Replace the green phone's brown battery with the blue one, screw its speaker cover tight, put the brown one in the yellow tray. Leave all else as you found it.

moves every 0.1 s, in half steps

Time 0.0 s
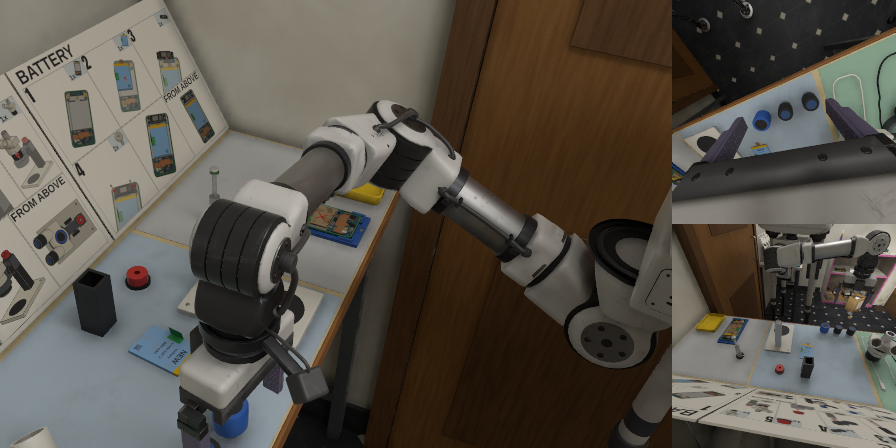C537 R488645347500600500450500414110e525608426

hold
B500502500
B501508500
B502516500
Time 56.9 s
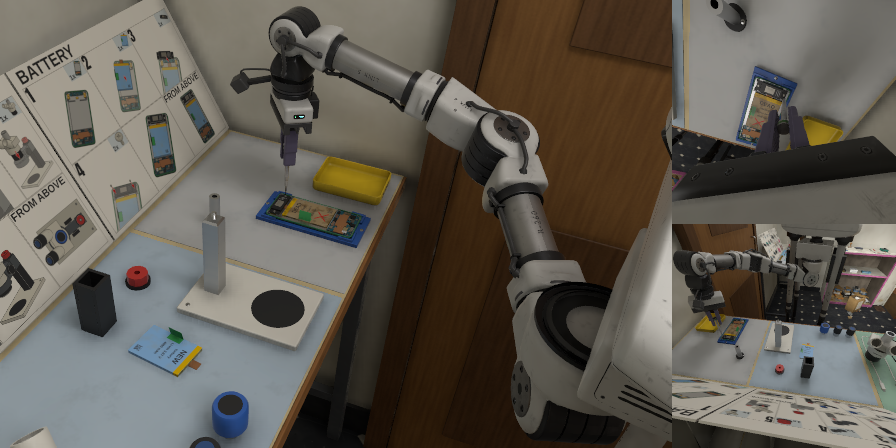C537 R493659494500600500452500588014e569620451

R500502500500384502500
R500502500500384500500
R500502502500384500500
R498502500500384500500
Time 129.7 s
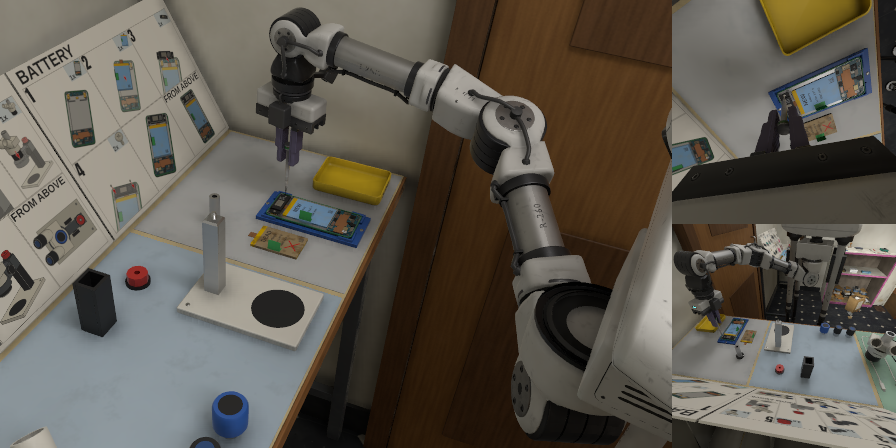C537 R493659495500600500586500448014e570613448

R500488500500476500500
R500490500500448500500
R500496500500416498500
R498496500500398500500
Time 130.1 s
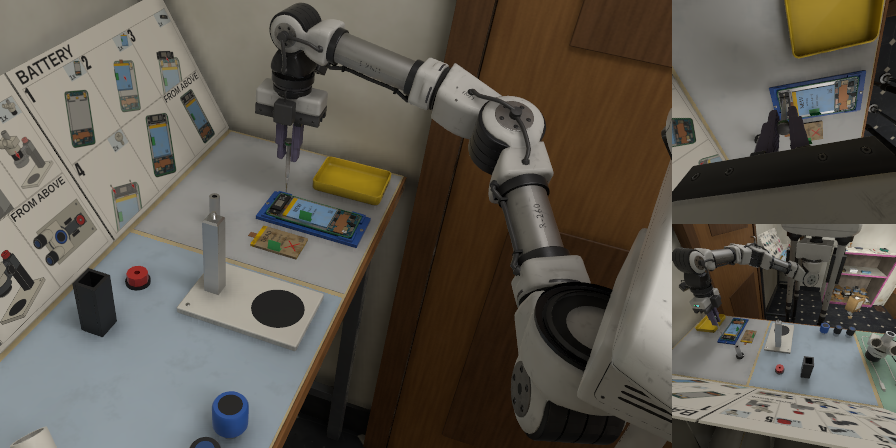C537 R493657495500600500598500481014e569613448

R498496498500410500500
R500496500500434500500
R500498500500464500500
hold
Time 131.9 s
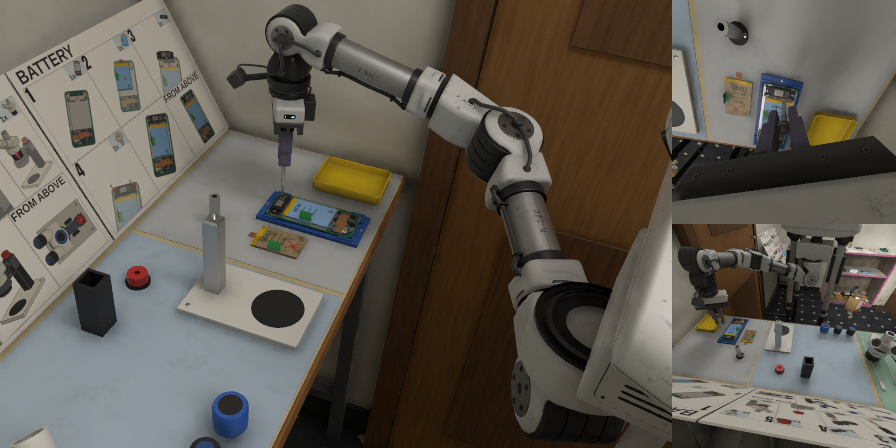C537 R491657490500600500479500598014e570618450

R494500487500388500500
R496500486500388498500
R496500488500386498500
R496500488498386500500
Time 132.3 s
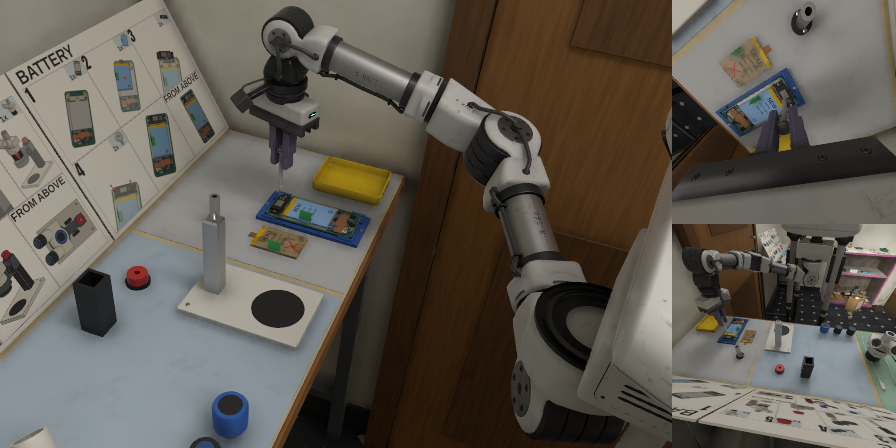C537 R490657487500600500409500541014e570621451

R496500486498388500500
R496500486500388500500
R494498487500386500500e502494498
R496500488500386500500e502490498
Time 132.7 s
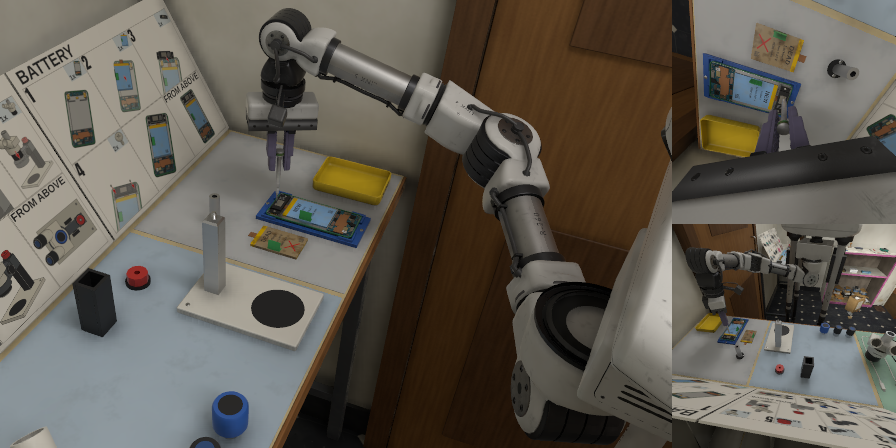C537 R490657484500600500404500470014e570621451

R496500488500392500500
R497500490500414500500
R497500492500440500500
R499500496500468500500
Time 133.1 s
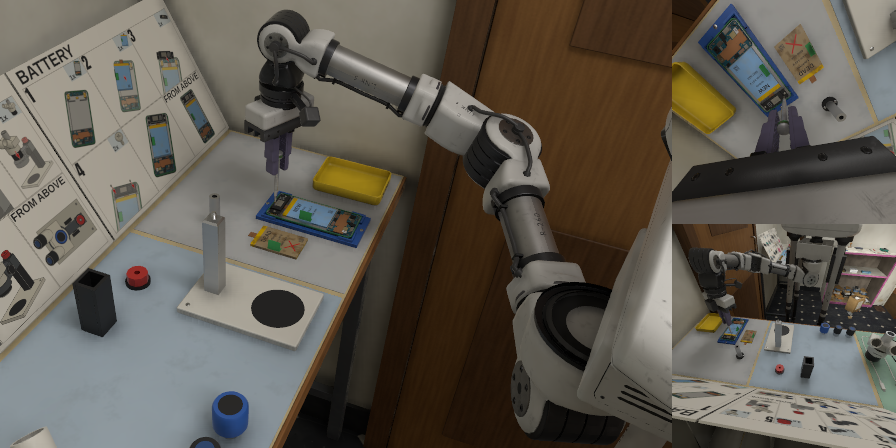C537 R489657483500600500435500424014e570621451

R500500500
hold
hold
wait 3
R500506498
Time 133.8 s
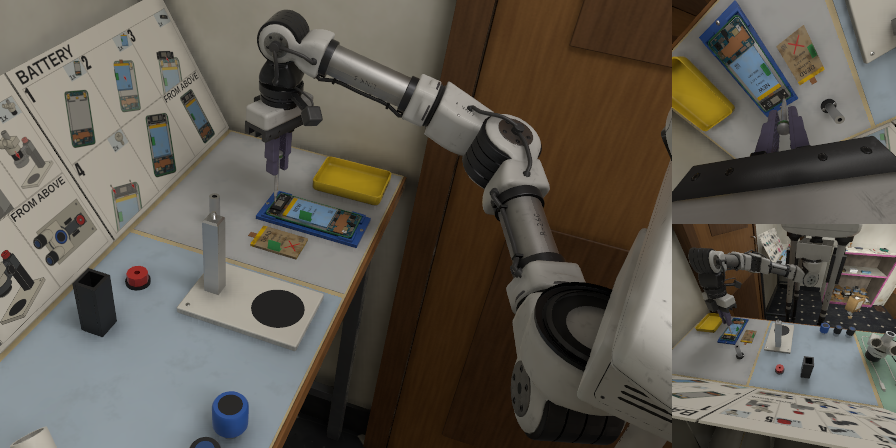C537 R489657483500600500436500423014e570621451

R499514496
R500516498
R500512500
R500506500
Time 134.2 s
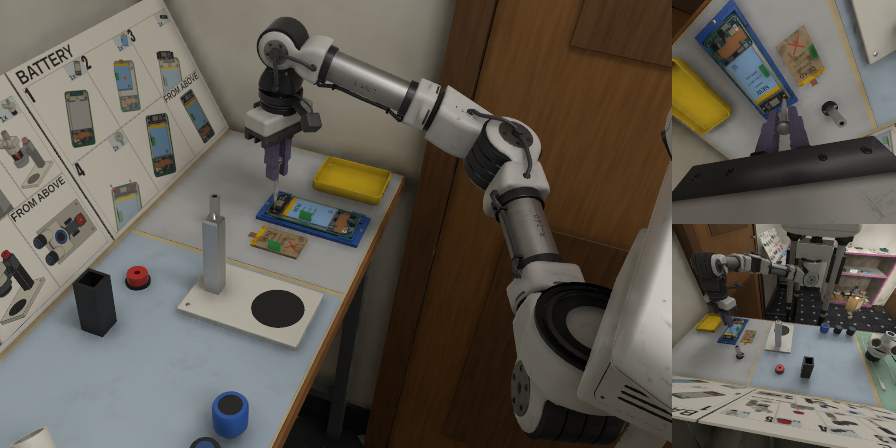C537 R489659482500600500436500423014e571623451

hold
hold
R500504500500524500500
R500504500500552500500
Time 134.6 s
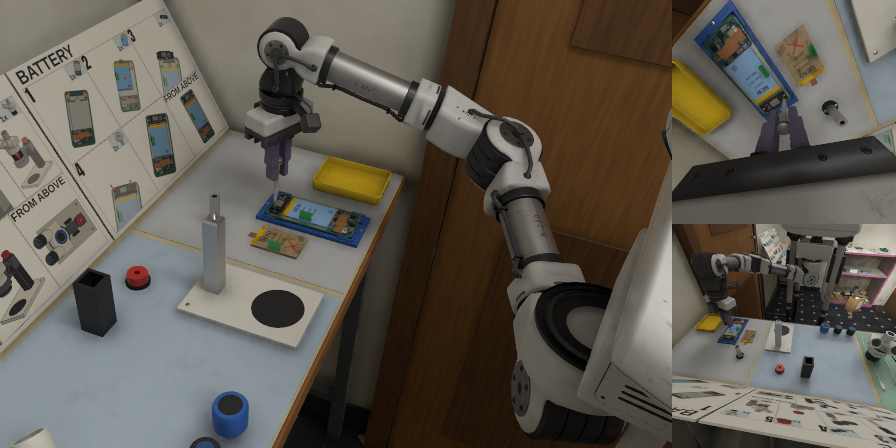C537 R489659482500600500431500427014e571623451

R500504500500580500500
R500506500500602498500
R500506500500614500500
R500506500500618500500
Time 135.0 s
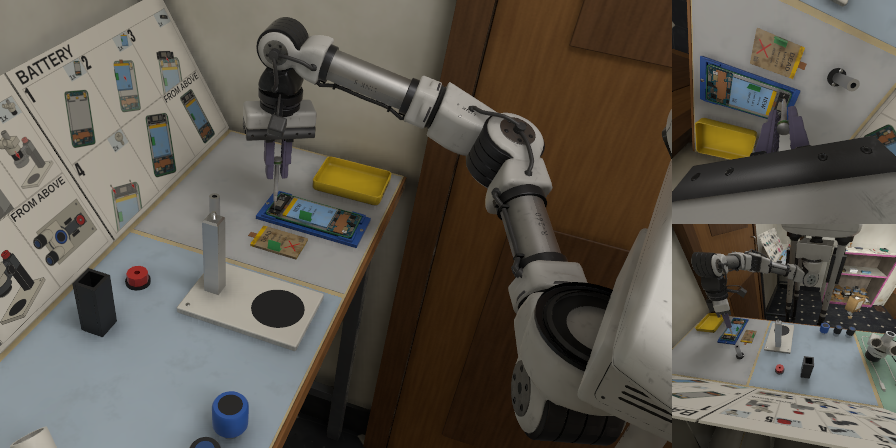C537 R489659482500600500401500487014e571621451

R500506500500618500500
R500506500500616498500
R500506500500616500500
R500506500500618500500
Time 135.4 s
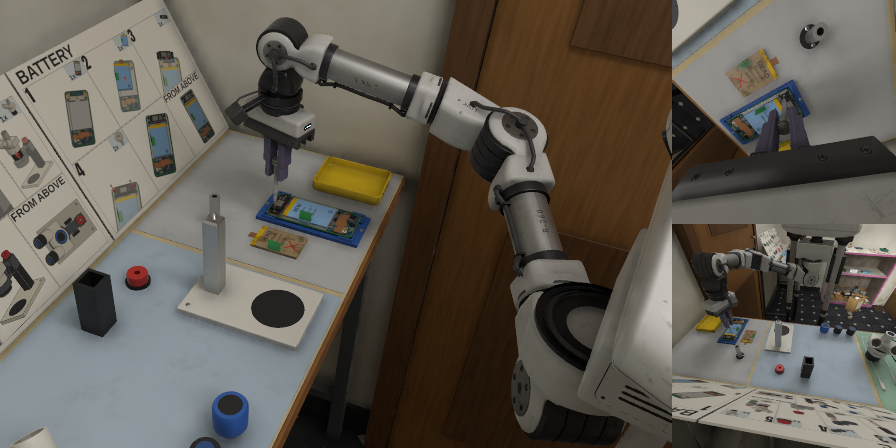C537 R489659482500600501425499566014e572618450

R500506500498618500500
R500506500498618500500
R500506500500618498500
R500506500500616498500
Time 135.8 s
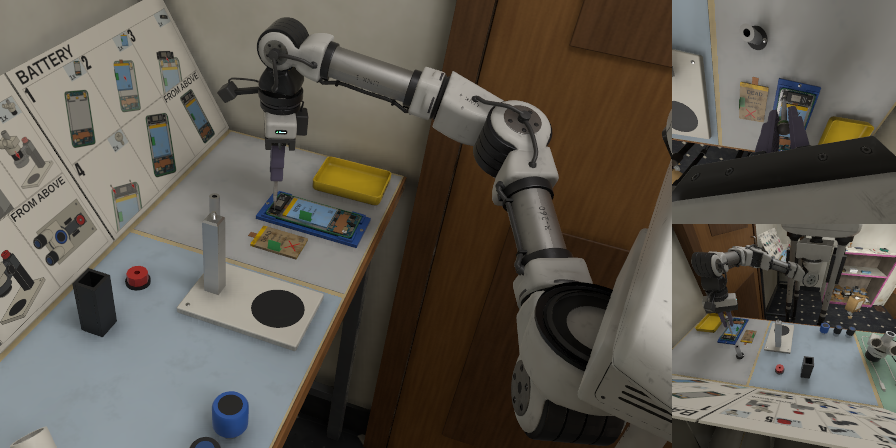C537 R489659482500600500511500599014e572613448

R500506500500616498500
R502506500500618500500
R502506500500618500500
R502506500498618500500e500502502
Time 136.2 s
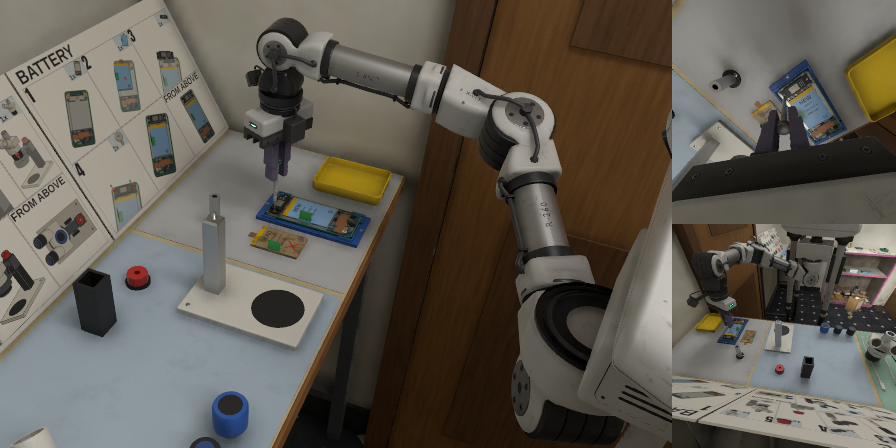C537 R489659482499600501575500566014e572610447

R500506500498618498500
R500506500498616498500
R500506500500616498500e498506502
R500506500500618498500
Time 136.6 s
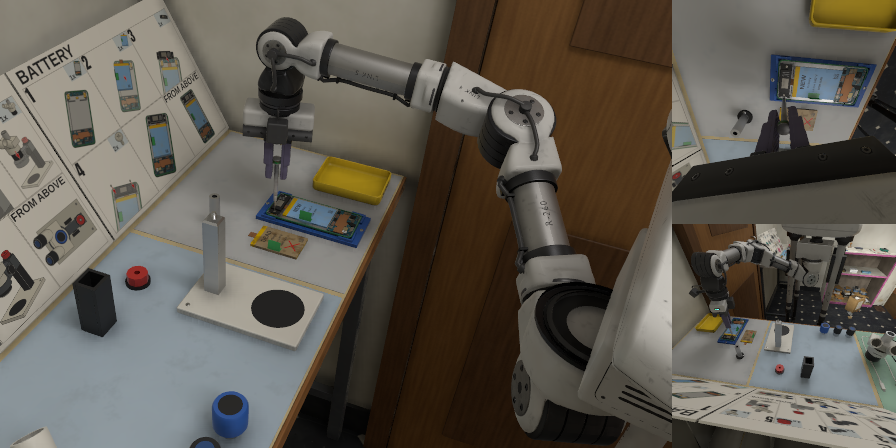C537 R489659482500600500599500488014e571610447

R500506500500618500500e500502502
R502506500500616500500e502508504
R502506500500616500500
R502506502498612498500
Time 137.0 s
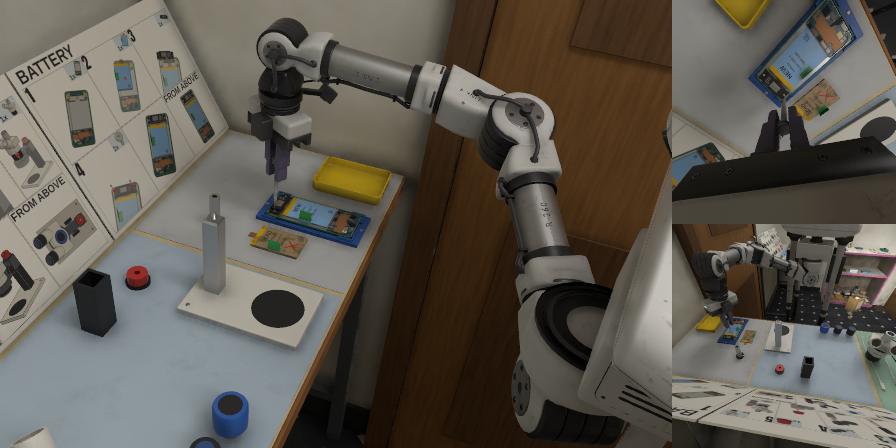C537 R489659482499600501556501417014e572611447

R502506502498592498500
R500504500500564498500
R500498500500534498500
R500490500500508500500
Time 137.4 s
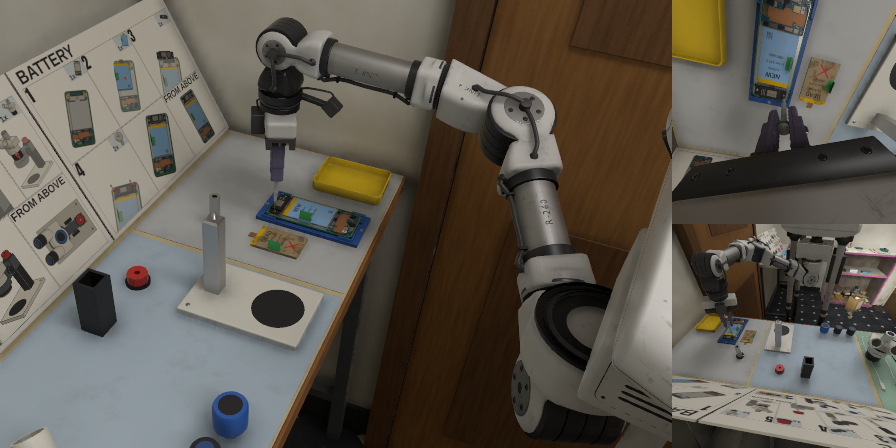C537 R489659482500600500510500401014e571608446

R500488500500478500500
R500492500500450500500
R500500500500420500500
R500500500500398500500
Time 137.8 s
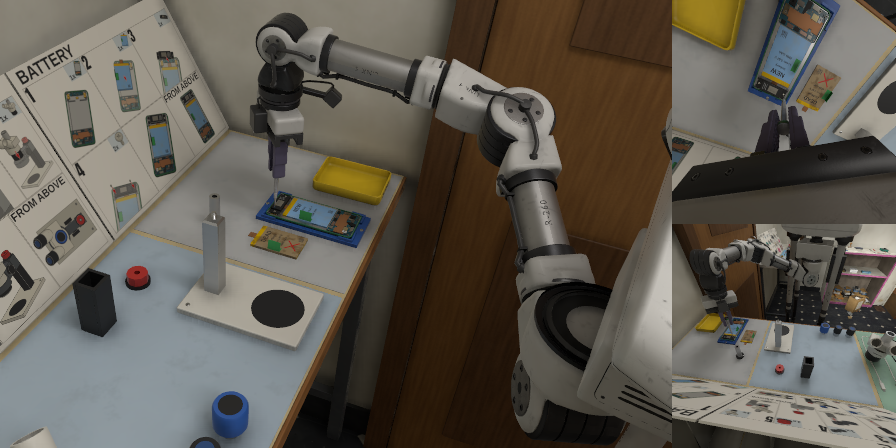C537 R489658482500600500543500410014e571609447

R500498500500388500500
R500500500500384500500
R500500500500384500500
R500500500500384500500
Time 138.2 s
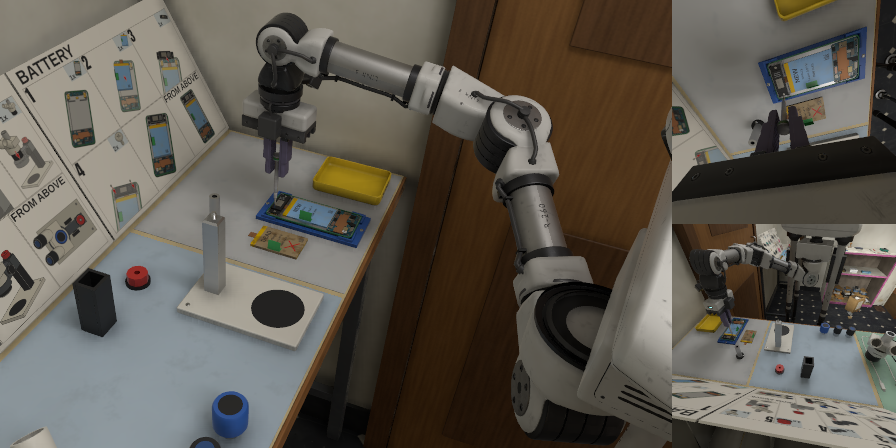C537 R489657482500600500596500472014e571613448

R500498500500384500500
R500500500500384500500
R500500500500384500500e500506502
R498500500500384500500
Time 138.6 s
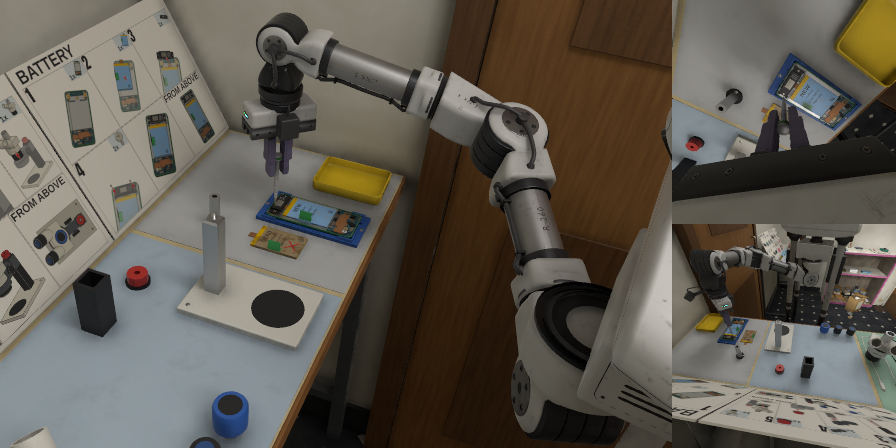C537 R489657482500600500585500553014e571616449

R500498500500384500500
R500498500500384500500
R500500500500384500500
R500500500500384500500
